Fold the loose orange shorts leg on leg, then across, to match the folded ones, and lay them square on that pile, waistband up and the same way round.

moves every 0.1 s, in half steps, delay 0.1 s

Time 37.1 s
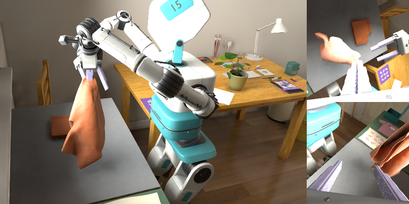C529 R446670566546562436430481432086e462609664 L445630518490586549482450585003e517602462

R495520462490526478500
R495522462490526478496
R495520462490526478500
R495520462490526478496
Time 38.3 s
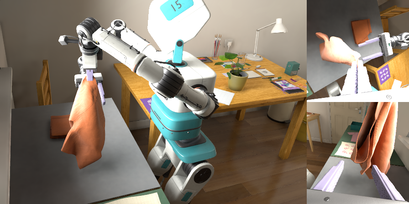C529 R444678551534539414407500463075e457621666 L445630518490586549482450585003e517602462

hold
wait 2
R508516490500500500488
R514532482500500500475
R517538479
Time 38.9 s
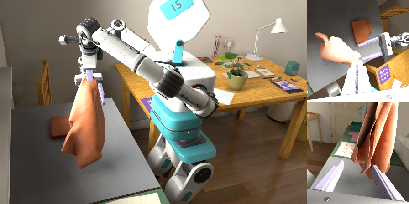C529 R444679550534539414407500463075e457621665 L445630518490587549482450585003e517602462

R516536480
R514528474
R513520470
R515516468e483498473
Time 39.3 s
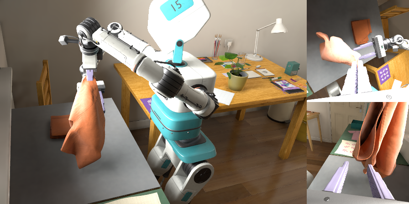C529 R448687544534539414407500463050e452625660 L445630518490587549482450585003e517602462

R511514468e481496466
R498504474e486488468
R485490481
R489484488
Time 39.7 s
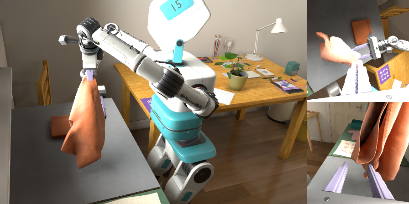C529 R449689538534539414407500463050e449623655 L445630518490587549482450585003e517601462

R498482492
R500482494
R503484495
hold
